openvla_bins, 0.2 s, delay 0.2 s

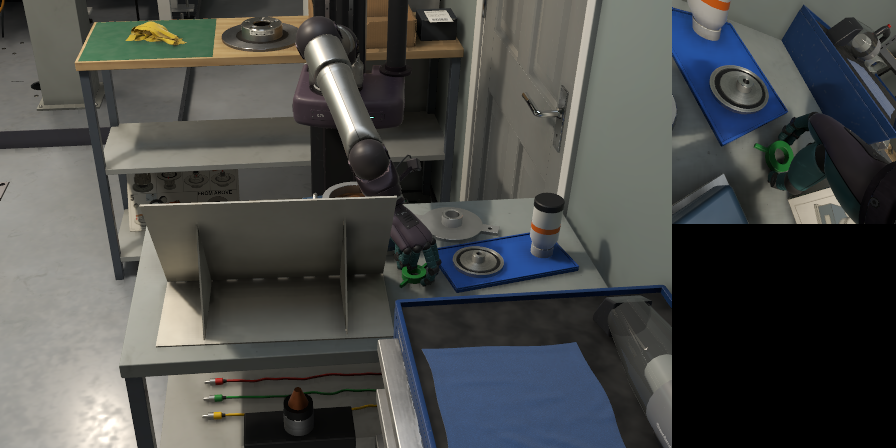R 153 91 1630, 0 85 53, 70 38 -61, 51, tips 15 14 125, 24 79 125, 6 80 126, -10 42 56, -22 41 51. Base. Camera 958, 0 -85 -53

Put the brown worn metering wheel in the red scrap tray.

128 118 123 128 128 128 136 128 128 128 128 128 128 128 128 128 128 128 129 128 127 131 128 128 128
